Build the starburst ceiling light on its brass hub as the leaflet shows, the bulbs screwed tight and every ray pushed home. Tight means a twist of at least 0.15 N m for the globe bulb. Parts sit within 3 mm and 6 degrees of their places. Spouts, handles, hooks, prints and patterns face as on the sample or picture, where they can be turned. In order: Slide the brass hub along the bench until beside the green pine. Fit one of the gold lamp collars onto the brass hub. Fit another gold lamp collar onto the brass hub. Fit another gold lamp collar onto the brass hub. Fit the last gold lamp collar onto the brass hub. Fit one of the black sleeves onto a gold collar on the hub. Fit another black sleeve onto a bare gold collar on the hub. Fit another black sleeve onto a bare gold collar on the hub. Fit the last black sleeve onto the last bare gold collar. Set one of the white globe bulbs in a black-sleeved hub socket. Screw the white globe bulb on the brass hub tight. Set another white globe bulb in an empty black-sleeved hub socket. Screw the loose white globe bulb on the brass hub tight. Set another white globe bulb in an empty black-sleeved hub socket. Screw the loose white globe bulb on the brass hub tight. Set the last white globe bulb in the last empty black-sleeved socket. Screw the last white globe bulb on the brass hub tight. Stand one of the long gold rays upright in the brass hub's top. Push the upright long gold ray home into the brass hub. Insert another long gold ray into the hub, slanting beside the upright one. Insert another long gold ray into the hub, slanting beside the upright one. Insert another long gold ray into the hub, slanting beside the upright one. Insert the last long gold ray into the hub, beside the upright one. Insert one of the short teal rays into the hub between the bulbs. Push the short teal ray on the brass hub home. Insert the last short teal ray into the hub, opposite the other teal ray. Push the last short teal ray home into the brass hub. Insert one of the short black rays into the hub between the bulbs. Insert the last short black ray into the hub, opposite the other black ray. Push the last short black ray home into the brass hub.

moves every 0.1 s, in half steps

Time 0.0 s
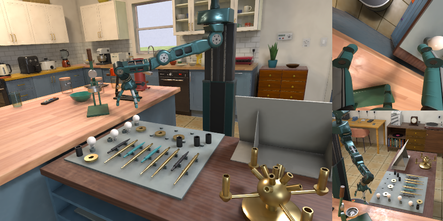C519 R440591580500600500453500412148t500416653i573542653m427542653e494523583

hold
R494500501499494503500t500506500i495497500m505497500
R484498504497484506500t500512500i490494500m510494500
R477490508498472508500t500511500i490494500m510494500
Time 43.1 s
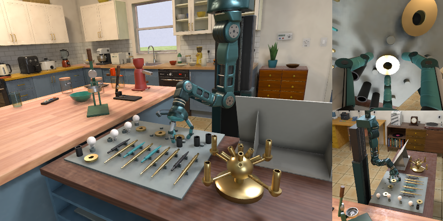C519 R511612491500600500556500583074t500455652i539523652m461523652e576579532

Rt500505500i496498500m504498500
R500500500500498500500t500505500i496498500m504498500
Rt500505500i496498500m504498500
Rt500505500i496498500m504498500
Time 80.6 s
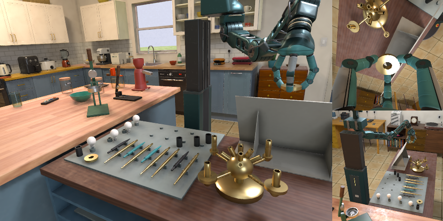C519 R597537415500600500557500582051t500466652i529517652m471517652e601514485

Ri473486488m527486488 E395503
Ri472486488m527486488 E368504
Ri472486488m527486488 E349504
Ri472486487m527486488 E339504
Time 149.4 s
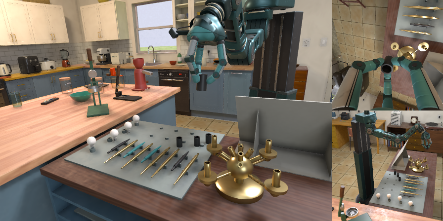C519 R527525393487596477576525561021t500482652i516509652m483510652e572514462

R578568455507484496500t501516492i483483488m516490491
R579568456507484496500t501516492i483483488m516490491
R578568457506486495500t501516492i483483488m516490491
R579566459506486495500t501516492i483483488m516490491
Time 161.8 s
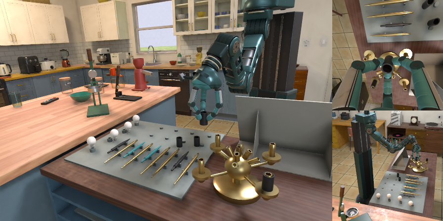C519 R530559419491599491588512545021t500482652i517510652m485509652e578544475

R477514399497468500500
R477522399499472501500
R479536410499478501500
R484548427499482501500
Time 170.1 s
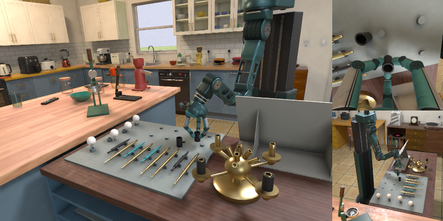C519 R532599472500600500597500524022t500481652i517510652m484509652e592574515

R527434458501492501500i481488489m518490490
R543442438503488500500t500515492i480488488m518489489
R552446424503484500500t500516492i480488488m519489489
R555448421501482499500i479487488
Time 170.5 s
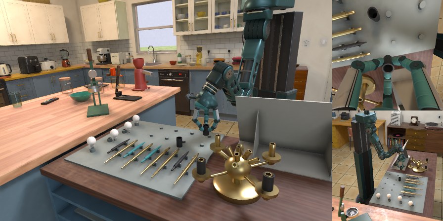C519 R541587459499600502594501533022t500482652i517510652m484509652e590571506

R551450420499482499500i479487487m520489488
R548452417499482499500t500517492i478487487m521488488
R547456415499480499500t500517491i478486486m521488487
R548460414499480499500i477486486
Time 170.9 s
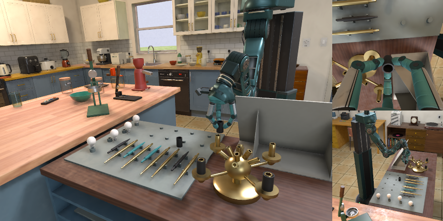C519 R551577441499600501589500546022t500482652i517510652m484509652e590565493

R554462417497478500500t500518491i477486485m522488486
R561462421497478500500
R572466430497478500500i476485485m523487486
R581472438497482500500t500519490i475485484m523487485
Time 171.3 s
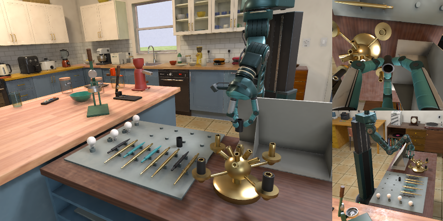C519 R565570425499600500580501560021t500482652i517510652m484509651e594559482

R584476441497484500500i475485484m524487485
R583480439499486499500i475484484
R574492439501486499500
R561508445501490499500
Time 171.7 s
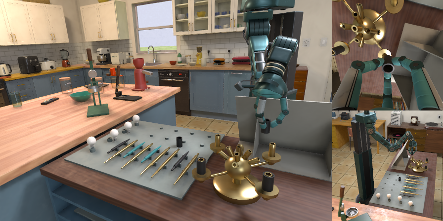C519 R580567414499600500574501567021t500482651i517510652m484509651e603554474

R535524464501494499500
R513534485
R501524499
hold
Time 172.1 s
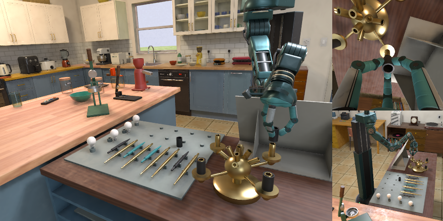C519 R585572409500600501573500569021t500482651i517510652m484509651e605554473

R499500501
Ri475484483m524487485
R500502500
R500508500
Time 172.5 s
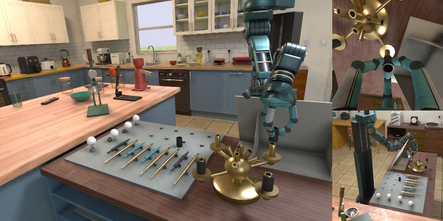C519 R585572409500600500573500569021t500482651i517510652m484509651e605554474

R499512499501500501500
R499514499
R500516497
R500518500
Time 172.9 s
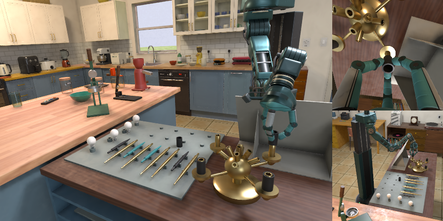C519 R585576409499600501573500569021t500482651i517510652m484509651e606555474

R500520500
R500526500
R500532500i475484483m524487485
R500534500i475484483m524487485
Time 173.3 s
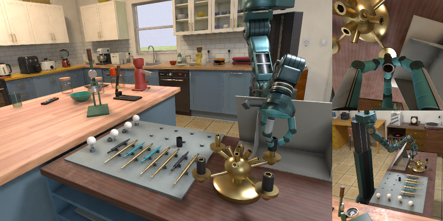C519 R585582409499600501573500569021t500482651i517510652m484509651e606557476

R500530500i475484483m524487485
R500524500i475484483m524488485
R500516500i475484483m524488485
Ri475484483m524488485
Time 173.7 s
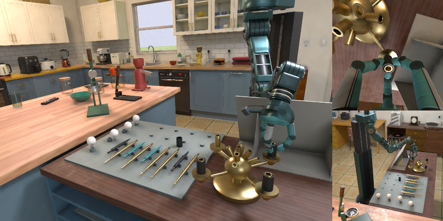C519 R585586409499600501573500569021t500482651i517510652m484509651e606558478

Ri475484483m524488485
R500500500i475484483m524488485
Ri475484483m524488485
Rt500515493i481487489m519491490
Rt500505498i493495497m507497497
Rt500499500i501500500m499500500
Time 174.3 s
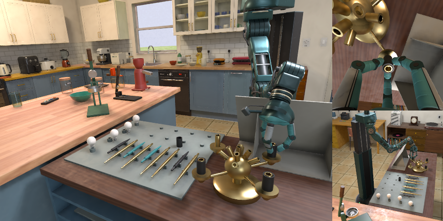C519 R585586409499600501573500569023t500481652i518510652m483510652e606559478

R500500500500498500500t500499500
R500498500t500499500i501501500m499501500
R500486500t500498500i501501500m499501500
R497470500500502500500t500494500i505503500m495503500
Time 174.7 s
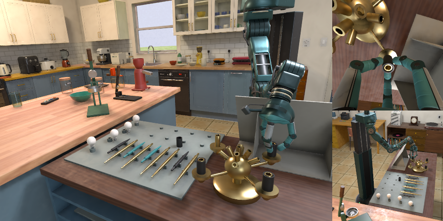C519 R585584409499600501572500569028t500478652i520512652m481511652e606558478

R493450504496508496500t500490500i508505500m492505500
R485444511492516488500i506504500
R471456519487530480500
R460474524481540474500
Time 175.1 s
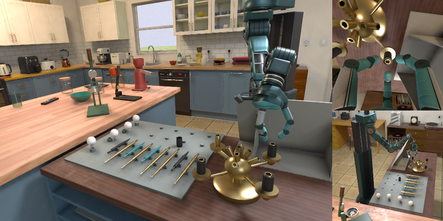C519 R581575411509599492582497557045t500469652i527515652m474515652e603556476

R455488525478546471500
R455492525477548470500
R458494525478548471500
R458492523478546471500
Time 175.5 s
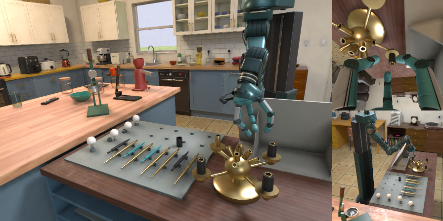C519 R572573416523593470595485527046t500469652i527516652m473515652e595560483

R458490520478546471500
R457490518478548471500
R457490518480548472500
R457488516480548472500
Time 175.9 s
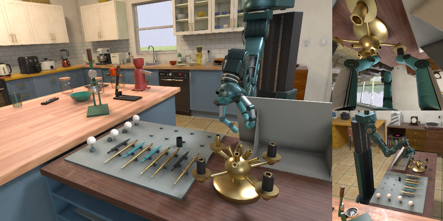C519 R563570419527580447594467498046t500469652i527516652m473515652e589563490

R457488516480548472500
R456490514480550472500
R456490514480550472500
R456494517481548471500
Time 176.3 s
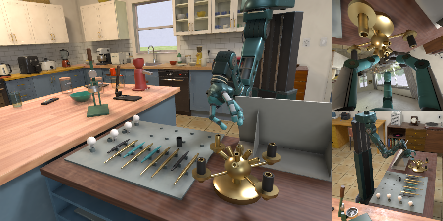C519 R553567421519566427579446472046t500469652i527516652m473515652e586565496

R455498520483548473500
R457500524483550473500
R459504530483552473500
R461508534484552471500
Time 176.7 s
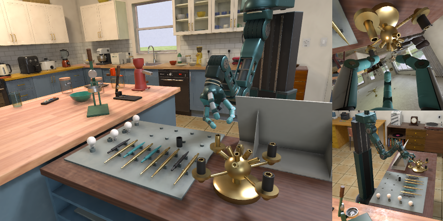C519 R544567427502553415553427456046t500469652i527516652m473515652e585568502

R465512538484550471500
R466516543485550473500
R466518546485550473500
R467520547487550471500
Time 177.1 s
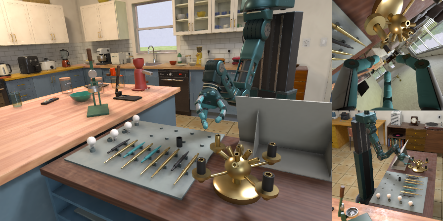C519 R536571436481545413519415451046t500469652i527516652m473515652e588572510

R469522548487552471500
R471522549487552471500
R471522549487550471500
R470522547487550471500
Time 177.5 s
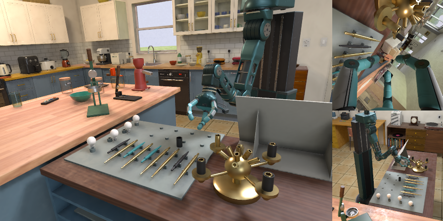C519 R529575446459544420483410460046t500469652i527516652m473515652e591574516

R470524547487552471500
R472524546488552470500
R472526543488550470500
R473526539488550470500
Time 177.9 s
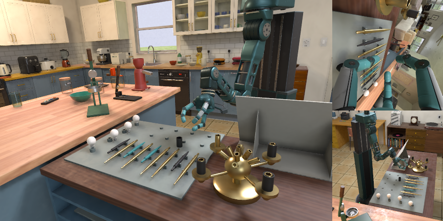C519 R523580455443547433455414477046t500469652i527516652m473515652e593575520

R476526536487550468500
R480524535487550468500
R483522532490550469500
R486522526491550467500
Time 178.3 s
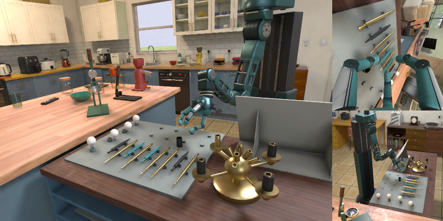C519 R518586464433558454431428509046t500469652i527516652m473515652e593576521

R489520521491548467500
R491518517490548466500
R494516514491548464500
R494516511493548466500
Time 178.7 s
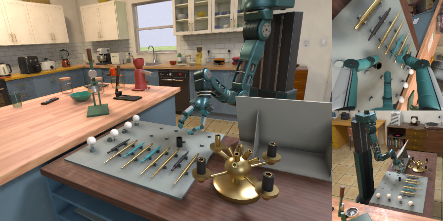C519 R517590468437572473424448539046t500469652i527516652m473515652e589574519

R494514508494548464500
R494512508493548463500
R493510507494548462500
R490510507496546463500
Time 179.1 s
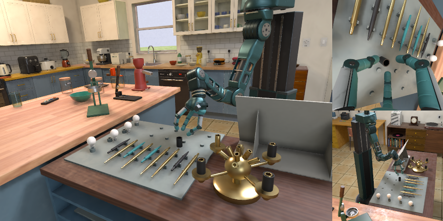C519 R516593470452587490432470566046t500469652i527516652m473515652e582571516

R486506508496546463500
R484504509496546463500
R484502509496546460500
R484502509496546460500
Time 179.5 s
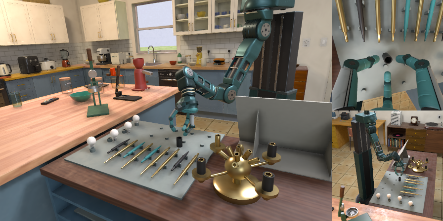C519 R513594472476597499452489587046t500469652i527516652m473515652e573566514

R486504508496542463500
R486508508497538467500
R490518507498528474500
R493524504498518483500
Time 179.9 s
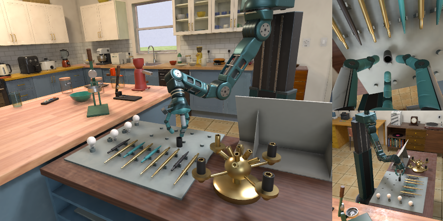C519 R511597473499600500473499596046t500469652i527516652m473515652e565561514

R499518501499508493500
hold
R500502500
hold
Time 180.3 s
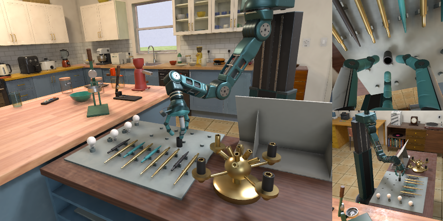C519 R511599473500600500475500597046t500469652i527516652m473515652e565561514

hold
R500504500
R500512500
R500520500500502500500
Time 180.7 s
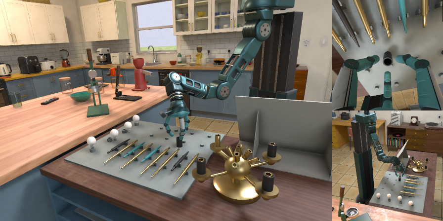C519 R511601473500600500475500597046t500469652i527516652m473515652e565561514

R501524501
R500526503
R499524501
R500520500
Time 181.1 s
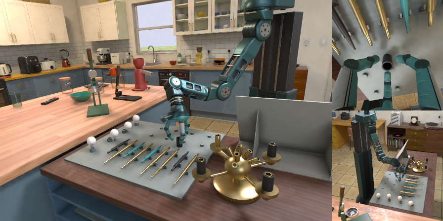C519 R511606474500600500476500597046t500469652i527516652m473515652e566562515

R500514500
hold
R500502500
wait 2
Rt500504500i496498500m504498500
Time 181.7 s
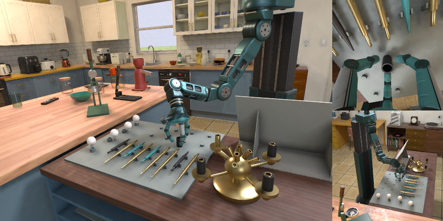C519 R511607474500600500476500597045t500469652i527515652m473515652e567562515

hold
Rt500504500i496498500m504498500
Rt500504500i496498500m504498500
Rt500504500i496498500m504498500
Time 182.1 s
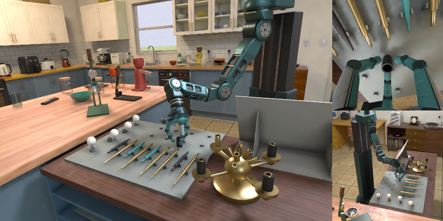C519 R511607474500600500476500597035t500474652i523513652m478513652e567563515

Rt500504500i496498500m504498500
Rt500504500i496498500m504498500
Rt500504500i496498500m504498500
Rt500504500i496498500m504498500
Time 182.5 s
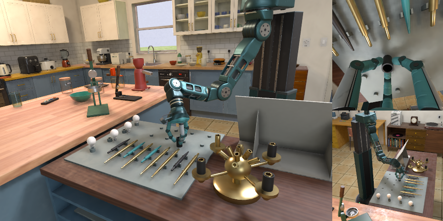C519 R511607474500600500476500597025t500479652i518510653m482510653e567563515

Rt500499500i498499500m499500500
Rt500507497i490494495m510494495
R500498500t500515492i481489488m519489488
R500484500t500521489i475485483m526485483
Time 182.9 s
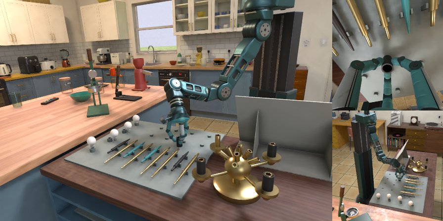C519 R511607474500600500476500597021t500481651i516509652m484509651e567562515

R501466499
R507446490
R515434478
R530432453
